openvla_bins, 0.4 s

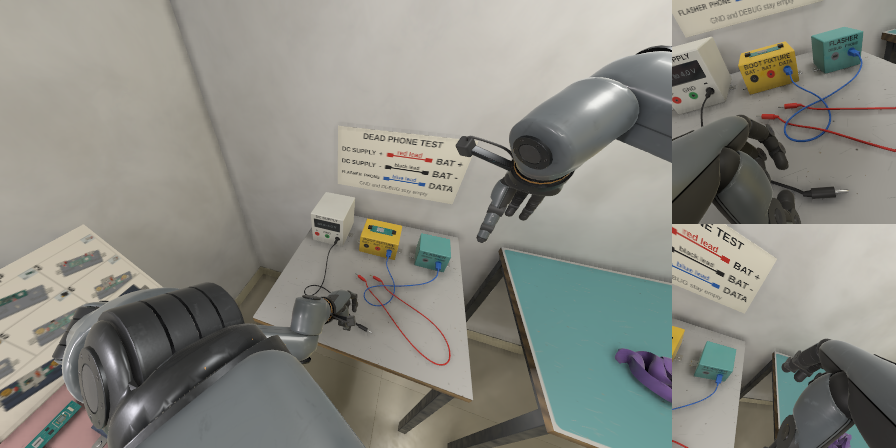R 305 -6 430, 0 76 65, 72 -45 53, 96, tips 17 -13 122, 29 106 123, 6 107 125, -18 107 121. L 47 282 681, 37 77 52, -20 62 -76, 11, tips 17 -27 108, 26 -66 109, 6 -43 74, -13 -41 67. Base. Head 46 41. Camera 699, 0 -76 -65

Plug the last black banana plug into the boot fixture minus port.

128 128 128 128 128 128 255 128 128 128 128 128 128 128 128 128 128 128 128 139 152 144 128 128 128 29 128 128 128 128 128 128 128 128 128 128 128 128 128 128 128 128 128
